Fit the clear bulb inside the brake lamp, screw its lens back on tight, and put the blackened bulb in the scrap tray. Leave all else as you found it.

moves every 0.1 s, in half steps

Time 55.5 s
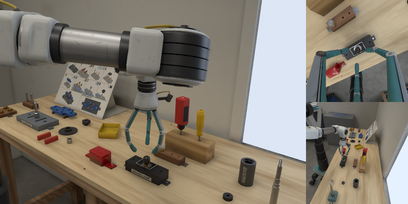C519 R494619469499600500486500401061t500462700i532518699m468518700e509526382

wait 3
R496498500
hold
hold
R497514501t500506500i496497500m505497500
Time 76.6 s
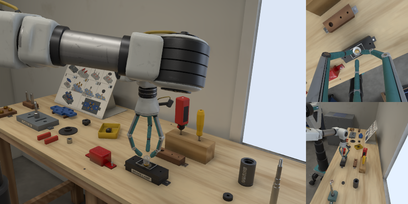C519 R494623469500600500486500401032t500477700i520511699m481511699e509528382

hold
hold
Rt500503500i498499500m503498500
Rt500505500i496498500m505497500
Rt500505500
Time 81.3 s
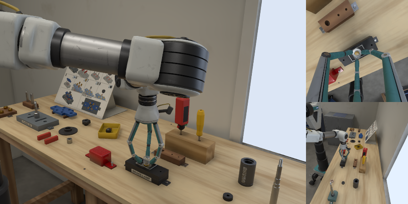C519 R494630469500600500486500401032t500478699i519511699m481511699e508531383

hold
Rt500504500i496498500m504498500
Rt500504500i496498500m504498500
Rt500504500i496498500m503498500
Rt500502500i496498499m503498499
Rt500508497i488493495m511493496
Rt500514494i481489491m518489492
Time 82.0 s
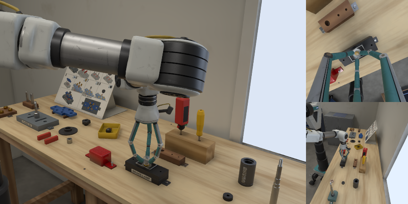C519 R494630469500600500486500401020t500483699i514508699m486508699e508531383

Rt500516494i480488491m520489492
R497496501t500515495
R497494501
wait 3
Rt500507498i490494497m510495497
R497496501t500499500i500500501m500500501
R497498501i501500500m499500500
Rt500498500i501501500m499500500
Rt500498500i501501499m499501499
R497494501t500497500i502501499m498501499
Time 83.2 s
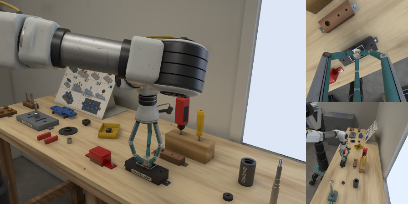C519 R494630469500600500486500401025t500481699i516510699m484509699e508531383

R496472500t500491500i508504499m491505499
R493448501t500486500i513507500m487507500
R477434507t500482501i516509501m484509501
R456436516t500488501
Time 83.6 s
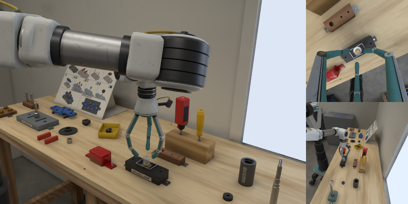C519 R493623470500600500486500401058t500464699i530517699m470518699e509528382

R436458527
R424482534
R419500536
R416508537
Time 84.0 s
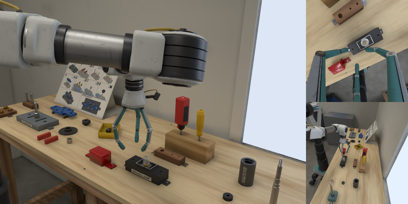C519 R481619475500600500486500401065t500461700i534519700m466519700e509528389

R414510537500502500500
R414510537e495514561
R415510535e492514562
R415510535e491512566
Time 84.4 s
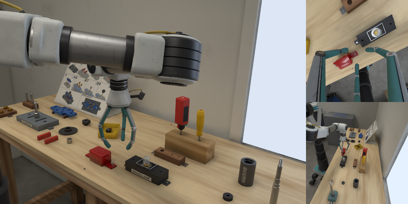C519 R468621481500600500485500401065t500461700i534519700m466519700e508530400

R415510535
R417510536
R425508532
R435508528
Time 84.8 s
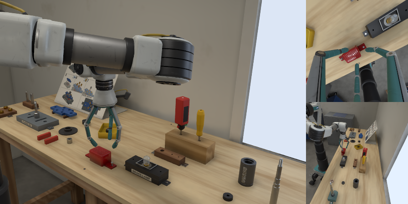C519 R456623486500600500485500401065t500461700i534519700m466519700e506533411

R457506518
R476506509
R490504502
hold
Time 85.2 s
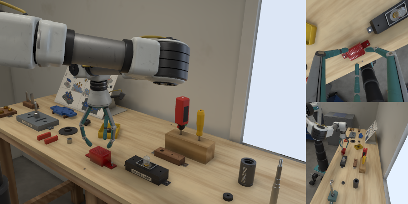C519 R452624488500600500485500401065t500461700i534519700m466519700e505535416

hold
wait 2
R498518499
R498538499500502500500
R498554499
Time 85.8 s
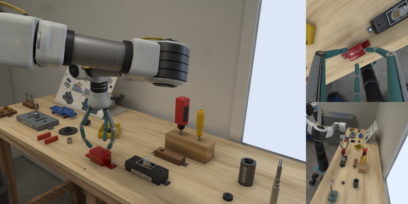C519 R452627488500600500484500401065t500461700i534519700m466519700e504536416

R498554499
R498544499
R498532499
R497518501
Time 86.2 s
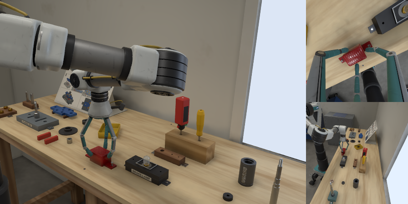C519 R452635488500600500484500401065t500461700i534519700m466519700e503541415

hold
R497502501
hold
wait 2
Rt500503500i497498500m503498500
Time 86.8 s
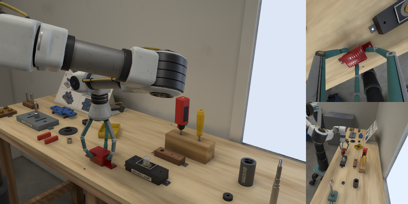C519 R452636488500600500484500401065t500461700i534519700m466519700e503542416

Rt500509500i492496500m507496500
Rt500512500i489494500m511494500
Rt500502499i497498499m503498499
Rt500505498i493496498m508494498
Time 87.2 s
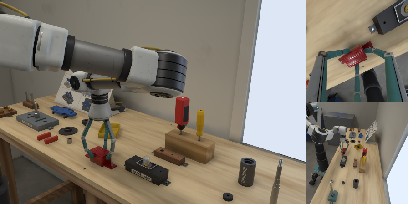C519 R452636488500600500484500401055t500466700i528516700m470518700e503542415

Rt500510496i487492495m515490495
Rt500514497i484491495m518489495
hold
Rm517489495
Rm517488495
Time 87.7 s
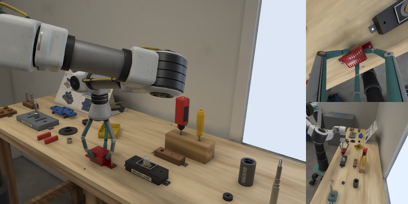C519 R452636488500600500484500401051t500467699i527515699m472517699e503542415

hold
hold
R496472500
R496442500
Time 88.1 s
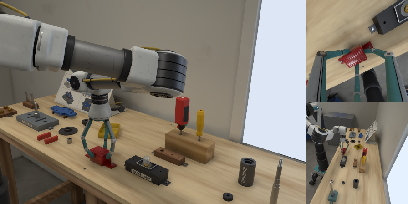C519 R452636488500600500484500401051t500467699i527515699m471517699e503542415

R497400501
R501378498
R527380488
R558402473
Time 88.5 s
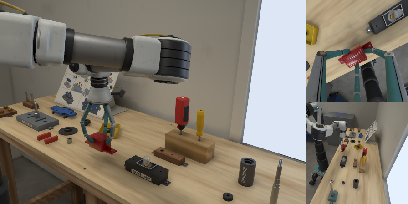C519 R453619488500600500484500401051t500467699i526515699m471517699e506532414

R594438456i486493496m516487495
R616468444499500502500
R629488439
R634494439e509482375
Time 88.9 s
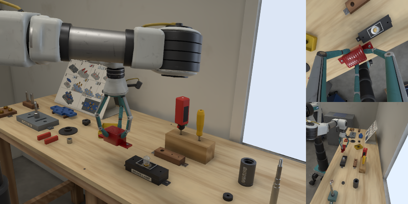C519 R470611480499600500484500401051t500467699i526516698m471516699e509526398

R634496439500500500500e502480385
R629502441
R602522451
R572544466
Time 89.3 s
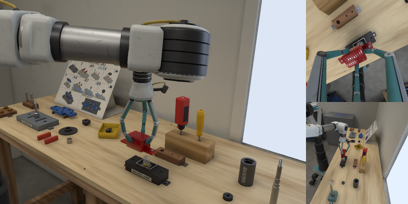C519 R491612470499600500484500401051t500467699i526516698m471516699e509524381

R537560481
R515560491i487492497
R503544499
R497524501
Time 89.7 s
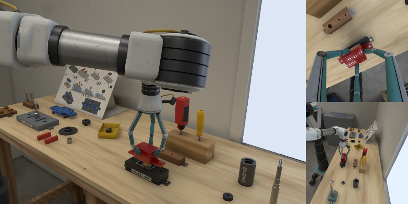C519 R496621467499600500484500401051t500467699i526515698m471516699e508528379

R497510501
hold
hold
R497498501502500501500
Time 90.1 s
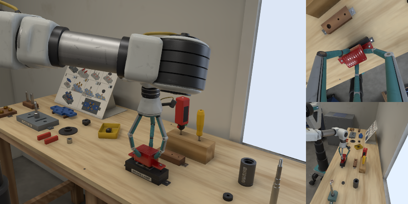C519 R496623468499600500484500401051t500467699i526515699m471516699e508529379

hold
R496496500
hold
hold
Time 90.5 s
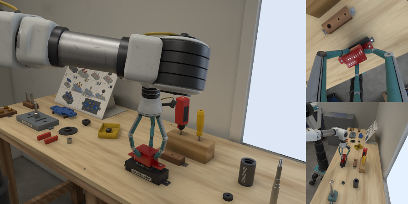C519 R496623468499600501484501401051t500467699i526515699m471516699e508529379

hold
R496500498500498500500
R496504498500496500500
R496508498i488492497
R496508498500496500500
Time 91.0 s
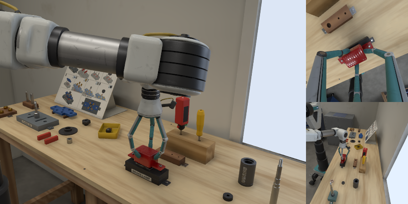C519 R496624467499600501486501401051t500467699i526515699m471516699e508529379

R496508498
R496506498
hold
R497500501t499513497m517487494
